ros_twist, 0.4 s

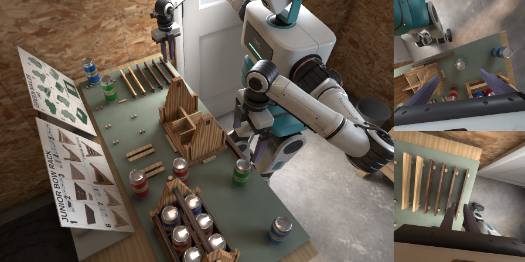R 393 -380 112, 0 1 -100, -96 -27 0, 25. L 319 314 276, 0 0 -100, 0 100 0, 128. Base. Camera 631 749 967, -20 -59 -78, -95 32 0

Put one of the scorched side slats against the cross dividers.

right_twist: {linear: {x: 0.000, y: -0.041, z: -0.081}, angular: {x: 0.00, y: -0.01, z: -0.18}}
right_gripper: {position: 0.025}
left_twist: {linear: {x: 0.000, y: 0.000, z: 0.000}, angular: {x: 0.00, y: 0.00, z: 0.00}}
left_gripper: {position: 0.128}
cmd_vel: {linear: {x: 0.000, y: 0.000}, angular: {z: 0.000}}
